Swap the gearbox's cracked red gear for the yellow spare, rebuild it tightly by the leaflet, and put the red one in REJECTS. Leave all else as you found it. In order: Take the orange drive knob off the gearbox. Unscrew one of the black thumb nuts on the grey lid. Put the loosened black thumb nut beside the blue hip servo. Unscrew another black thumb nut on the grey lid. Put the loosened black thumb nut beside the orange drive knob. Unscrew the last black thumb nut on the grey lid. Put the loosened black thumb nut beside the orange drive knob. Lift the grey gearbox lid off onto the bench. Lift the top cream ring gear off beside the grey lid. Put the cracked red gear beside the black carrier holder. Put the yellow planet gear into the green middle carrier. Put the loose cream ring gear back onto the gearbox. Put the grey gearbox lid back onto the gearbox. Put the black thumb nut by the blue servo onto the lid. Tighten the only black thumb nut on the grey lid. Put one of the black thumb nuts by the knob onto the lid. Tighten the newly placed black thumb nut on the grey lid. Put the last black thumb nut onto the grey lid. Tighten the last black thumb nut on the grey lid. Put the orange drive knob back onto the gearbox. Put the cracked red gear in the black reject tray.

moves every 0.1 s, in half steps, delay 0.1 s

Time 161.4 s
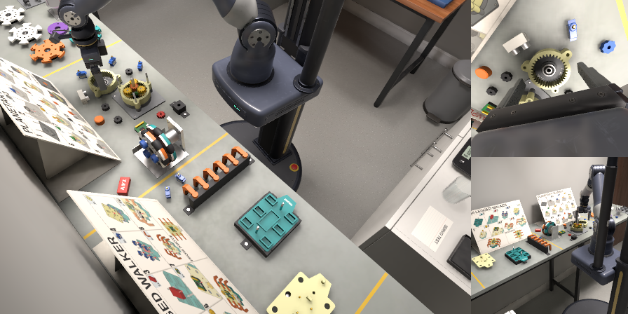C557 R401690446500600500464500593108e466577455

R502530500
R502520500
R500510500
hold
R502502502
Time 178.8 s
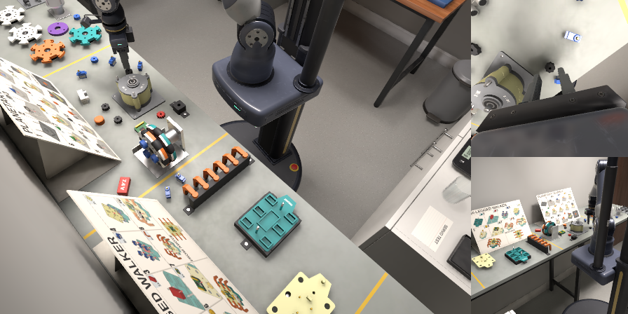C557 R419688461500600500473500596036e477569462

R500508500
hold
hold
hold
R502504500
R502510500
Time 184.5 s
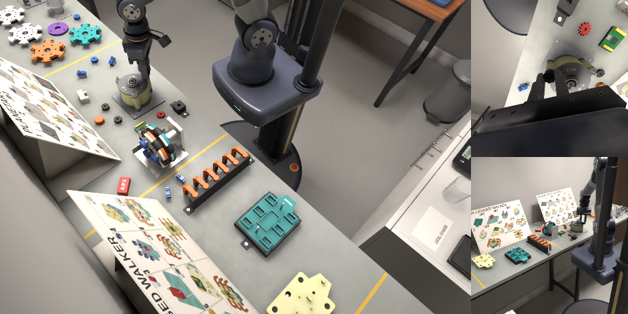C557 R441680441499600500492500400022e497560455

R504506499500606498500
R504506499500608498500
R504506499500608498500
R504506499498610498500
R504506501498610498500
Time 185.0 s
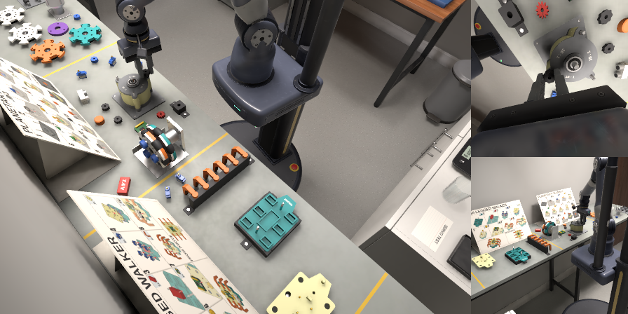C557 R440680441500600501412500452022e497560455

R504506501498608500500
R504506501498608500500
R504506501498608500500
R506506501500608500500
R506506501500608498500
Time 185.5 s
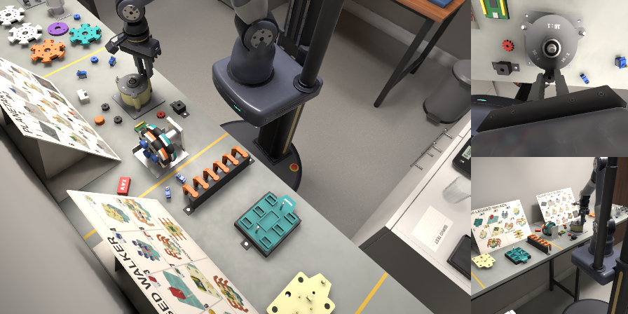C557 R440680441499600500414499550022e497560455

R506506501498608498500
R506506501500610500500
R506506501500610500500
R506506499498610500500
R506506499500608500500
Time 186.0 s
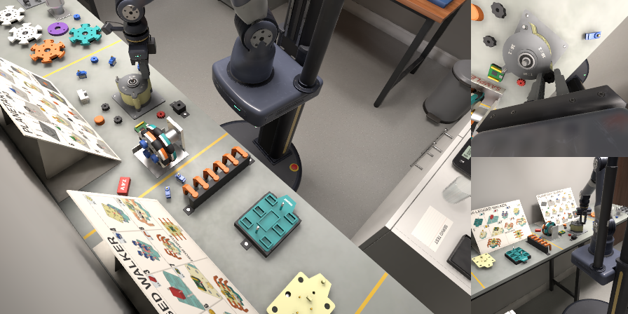C557 R440680441500600500499500600022e497560455

R506506499500606498500
R506506499498608498500
R506506499498612500500
R506506499498610500500
R506506499498608500500
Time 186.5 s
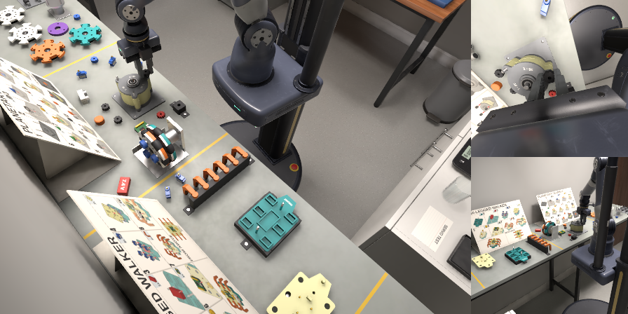C557 R440680441500600500585500553022e497560455

R506506499498610500500
R506506499498608500500
R506506499498610500500
R505506497498610500500
R504506497498610500500
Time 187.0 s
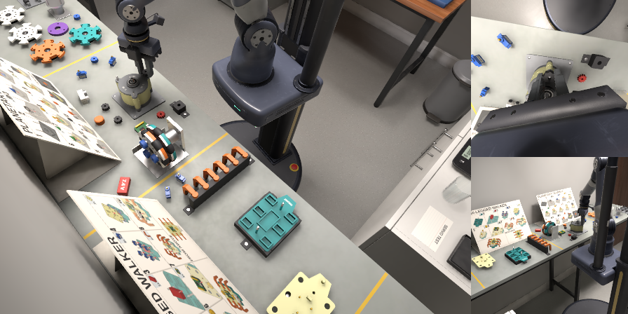C557 R440680441500600500589500454022e497560455

R504504499498600500500
R504504499500562500500
R504504499500522500500
hold
hold
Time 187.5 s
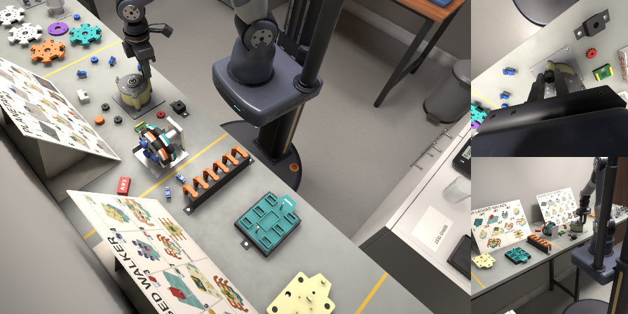C557 R441680441500600500549500413022e497560455

R504504499500500500510
hold
hold
R500500500
R500500500500478500500
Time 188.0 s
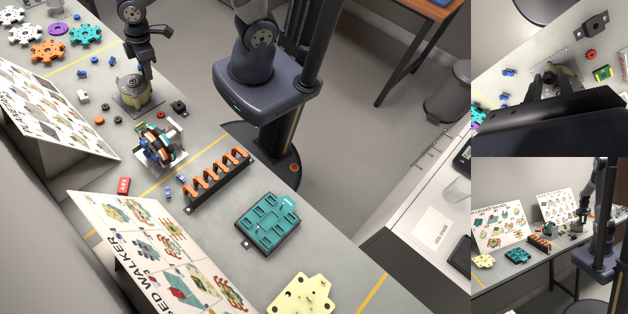C557 R441681441500600500549500413032e497560455

R500500500500436500500
R500498500500408500500
R500498502500398498500
R500500502500396498500
R500500500498396500500
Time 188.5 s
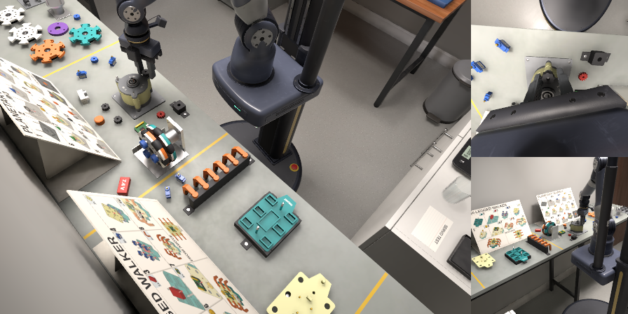C557 R441680441500600500594500466032e497560455

R500498500498398500500
R500498502500396500500
R500500502500398500500
R500500500500398500500
R500500500500396500500
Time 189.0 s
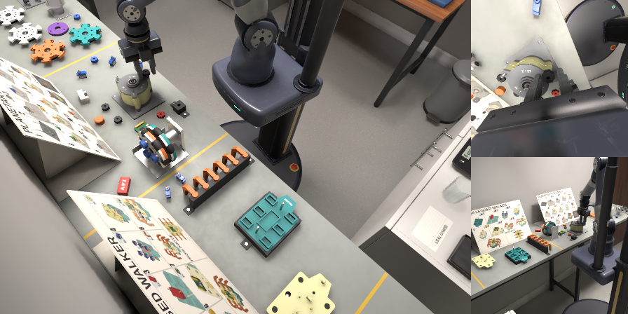C557 R441680441500600500586500551032e497560455

R500500500500398500500
R500500502500398500500
R500498502500398500500
R500498500500398500500
R500500500500396500500
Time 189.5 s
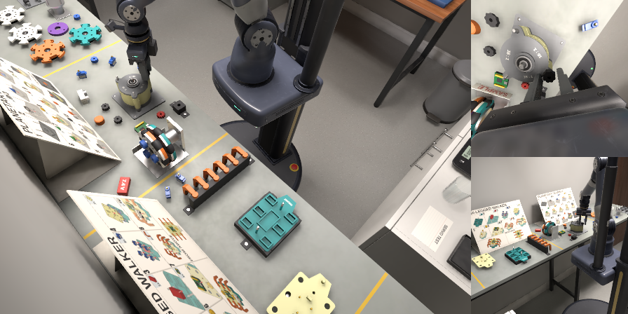C557 R441680441500600500495500600032e497560455

R502500500500398500500
R502498502500400500500
R500498502500396500500
R500500500500396500500
R500500500500400500500
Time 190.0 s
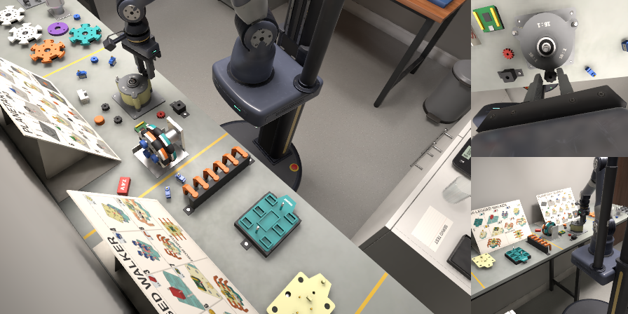C557 R441680441500600500414500552032e497560455

R500500500500396500500
R500500502500398500500
R500498502500398500500
R500498502500396500500
R500500500500398502500
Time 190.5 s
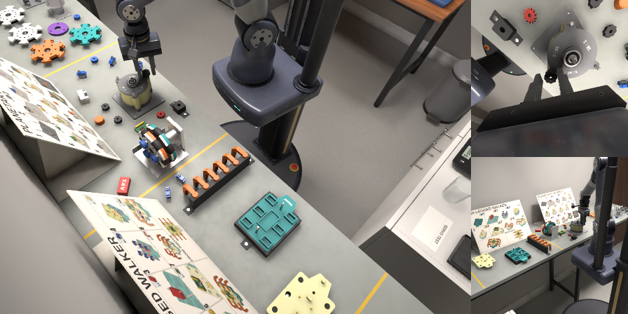C557 R441680441500600500410500457032e497560455

R500500500500398502500
R502498500500396500500
R500498500500420500500
R500500500500464500500
R500500502500492500500
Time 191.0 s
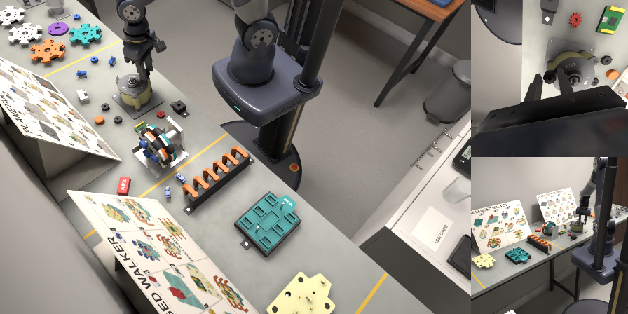C557 R441680440500600500472500404032e497560455

hold
R500500502500500500468
hold
hold
hold
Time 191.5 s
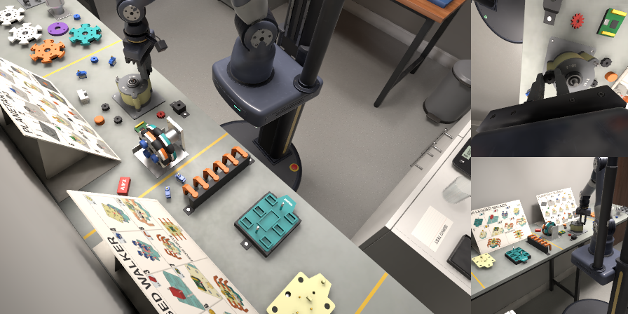C557 R441680441500600500473500404022e497560455

hold
hold
R500498500500524500500
R500498500500566500500
R500498500500594500500
R500498502500600500500
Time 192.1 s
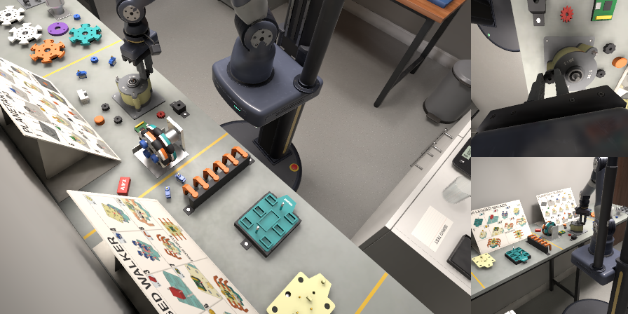C557 R441680440500600500443500418022e497560455

R502498502500602500500
R502498502500604500500
R503498504500604500500
R503498504500602500500
R505498503500602500500
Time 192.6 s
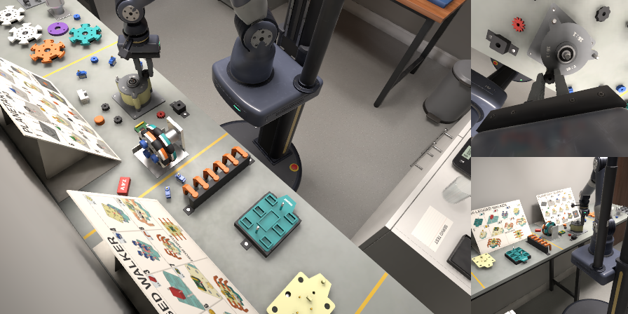C557 R440680440500600500400500502022e497560455

R505498503500602500500
R507498503500602500500
R507498503500604500500
R507498503500602500500
R509498502500604500500
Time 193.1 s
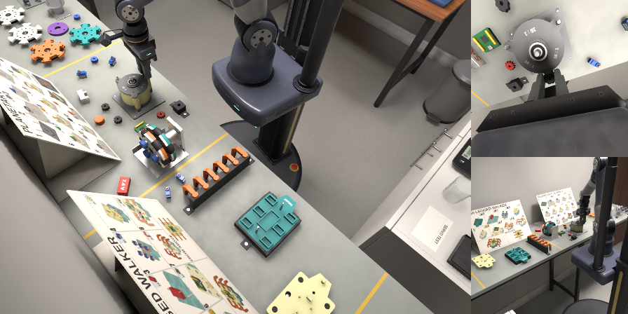C557 R440680440500600500445500583022e496560455

R509498502500604500500
R508498500500602500500
R508498500500602498500
R508500498500604498500
R508498498500602500500
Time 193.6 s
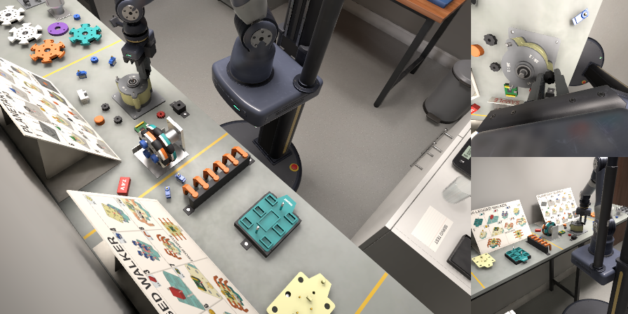C557 R440680441500600500539500592022e496560455

R508498498500604500500
R507498496498604498500
R507498496498604500500
R507498496498600500500
R505500495498600500500
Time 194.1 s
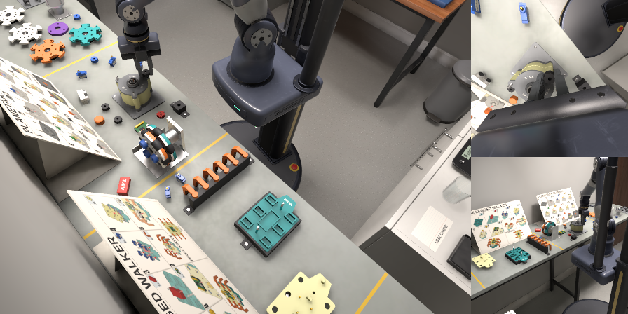C557 R440680441500600501598500518022e497560455

R505500495498602500500
R505498495498604500500
R503498495498602500500
R503498495498602500500
R503498495498580500500
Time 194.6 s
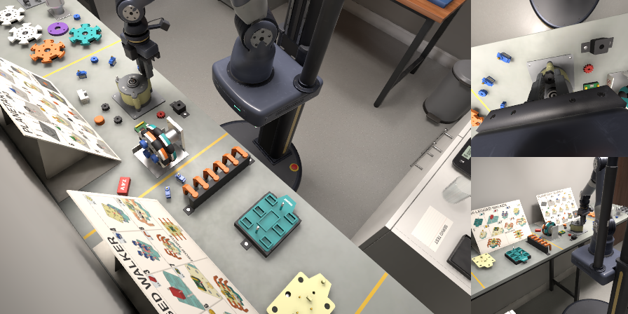C557 R441680441500600500570500429022e496560455

R501498496498538502500
hold
hold
R502498498500500500510
hold
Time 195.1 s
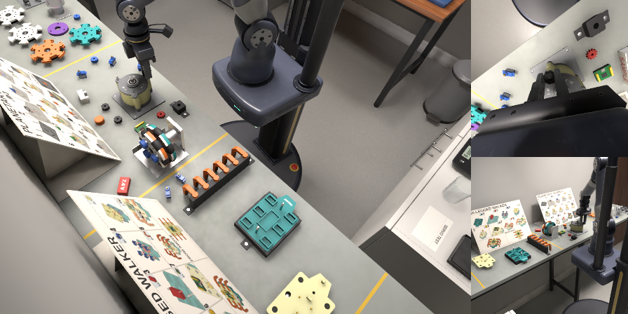C557 R441680441500600500548500413022e496560455

hold
hold
R500500500498492500500
R500500500498456500500
R500500502500418500500
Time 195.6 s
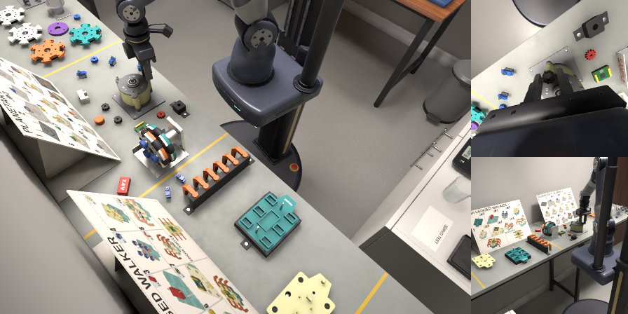C557 R441680440500600500555500416032e497560455

R500500502500402500500
R500500500500396500500
R500500500500396500500
R500498500500398500500
R500498500500396500500
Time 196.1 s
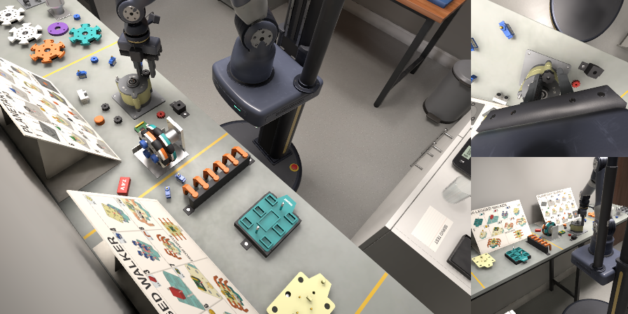C557 R441680440500600500600500495032e496560455

R500500502500396500500
R502500502500398500500
R502500502500398500500
R500500500500398500500
R500500500500396498500
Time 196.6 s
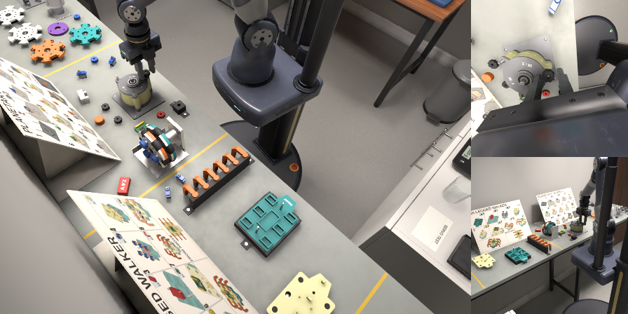C557 R441680441500600500560500580032e497560455

R500498500500398498500
R500498502500398500500
R500500502500398500500
R500500500500396500500
R500500500500396500500
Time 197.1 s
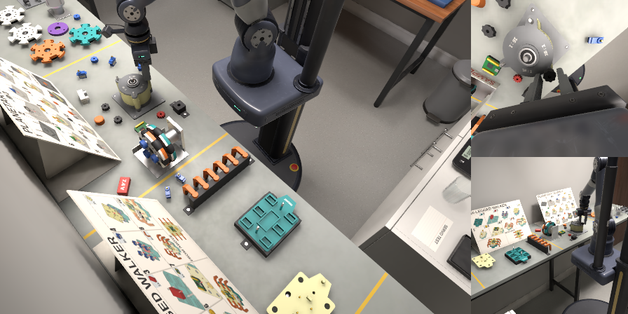C557 R441680441500600500467500594032e497560455

R500498500500396500500
R500498502500398500500
R500500502500398500500
R500500500500398500500
R500500500500398500500
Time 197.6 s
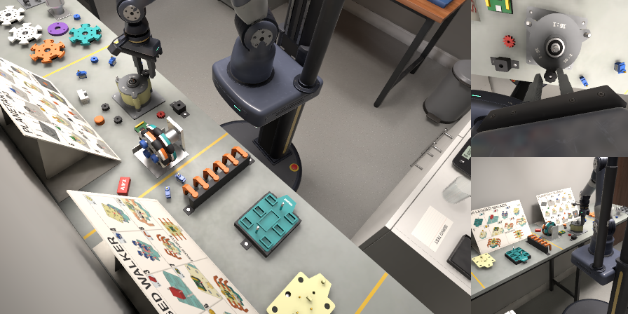C557 R441680441500600500403500524032e497560455

R500500500500398500500
R502500502500396500500
R500498502500398500500
R500498500500398500500
R500500500500396500500
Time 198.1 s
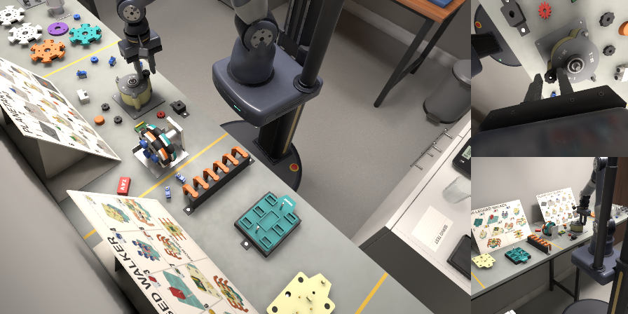C557 R441680441500600500426500433032e497560455

R500500500500404500500
R500500502500442500500
R500500502500480500500
hold
R500498500500500500468
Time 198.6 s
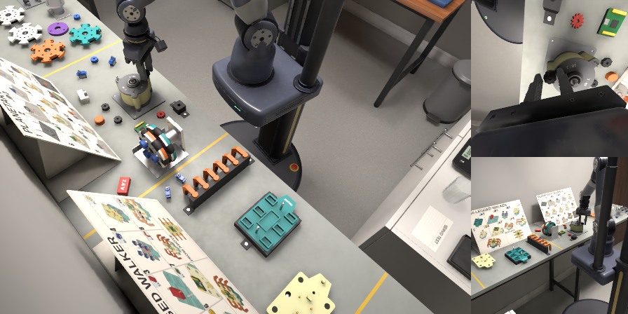C557 R441680441500600500473500404032e497560455

hold
hold
hold
R502500500500508500500
R502500500500544500500
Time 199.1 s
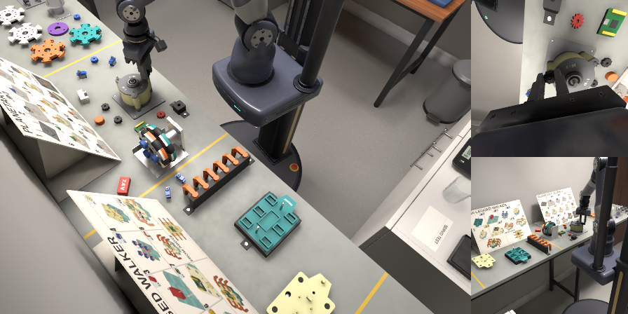C557 R441680441500600500472500404022e497560455

R502500500500582500500
R502500502500598500500
R502500502500602500500
R502500502500602500500
R502500502500604500500
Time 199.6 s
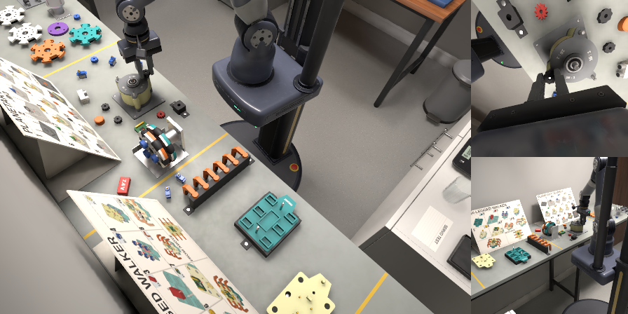C557 R441680440500600500416500445022e497560455

R503500504500602500500
R505500503500604500500
R505500503500602500500
R505500503500602500500
R507500503500604500500
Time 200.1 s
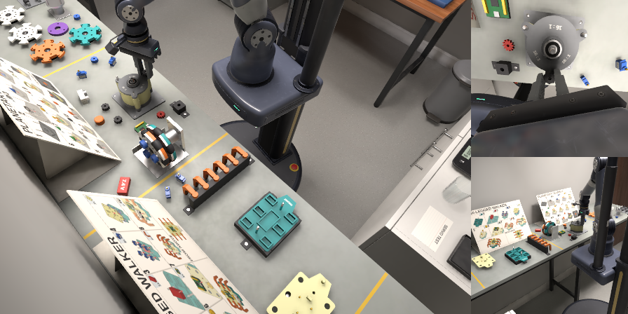C557 R440680440500600500412500548022e496560455

R507500503500602500500
R507500503502602500500
R509500502500604500500
R508500500500604500500
R508500500500604498500
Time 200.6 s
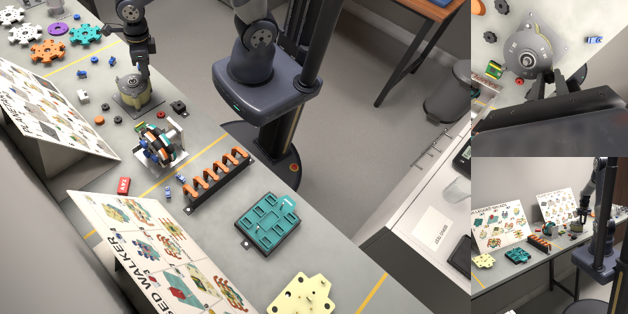C557 R440680441499600500491500600022e496560455

R508500500500604498500
R508500498500602498500
R508500498500600498500
R508500498500602498500
R507500496500604498500
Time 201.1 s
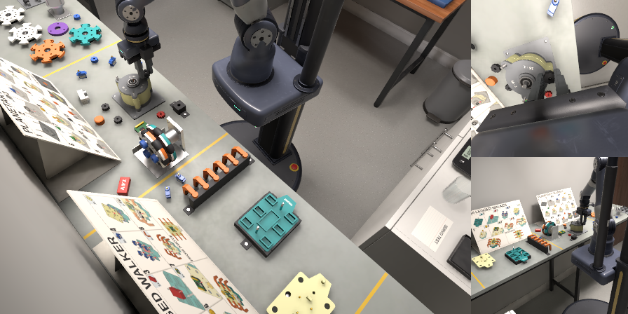C557 R440680441499600500578500563022e496560455

R507500496498604498500
R507500496498602500500
R505500497498602500500
R505500495498604500500
R505500495498604500500
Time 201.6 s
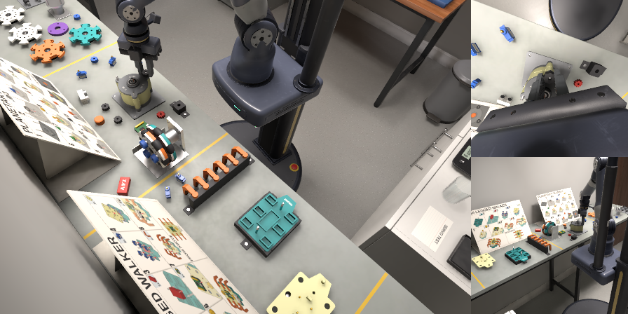C557 R440680441500600501598500480022e496560455

R503500495498602500500
R503500495498596500500
R502500498498558500500
R502500498
hold
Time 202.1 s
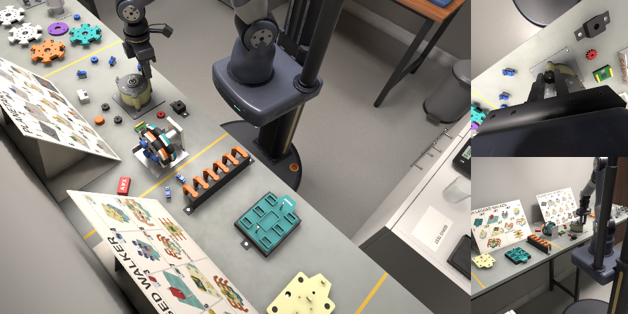C557 R441680441500600500549500413022e496560455

R502500498500500500500
hold
hold
R502500498500500500510
hold
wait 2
